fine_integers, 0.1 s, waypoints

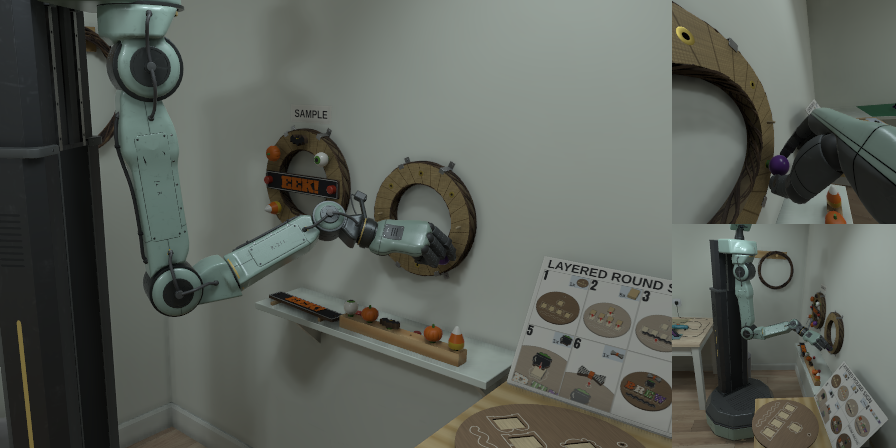R 635 223 192, 65 46 -61, 73 -59 34, 18, tips 19 30 149, 20 80 150, 8 54 75, -14 51 67. Camera 500 -1134 566, -7 97 -22, 100 7 1
63483,22282,19246,-23765,-13887,-13537,1793,1920,3001,14853,2024,8039,15028,784,5369,7542,-1381,5148,6746

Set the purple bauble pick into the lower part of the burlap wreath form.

63508,22303,19305,-23765,-13886,-13538,2239,1921,2650,14852,1924,8334,15027,784,5373,7535,-1377,5068,6797
